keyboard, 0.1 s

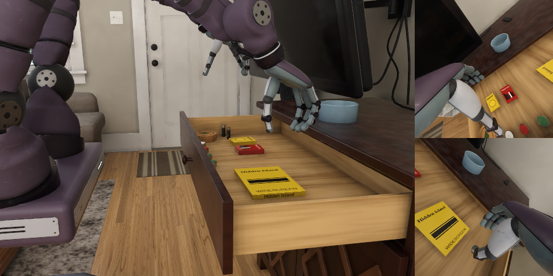R 167 166 762, -4 100 -2, 92 5 38, 52, tips 15 10 140, 21 76 140, 4 78 140, -12 81 136, -27 83 121. L 58 70 1171, 0 100 0, -99 0 -16, 114, tips 15 24 137, 21 -109 141, 4 -109 140, -13 -110 136, -28 -111 118. Camera 347, 0 24 97, 100 1 0

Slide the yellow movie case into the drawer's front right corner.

R> a2 f11 w18 q2 z8
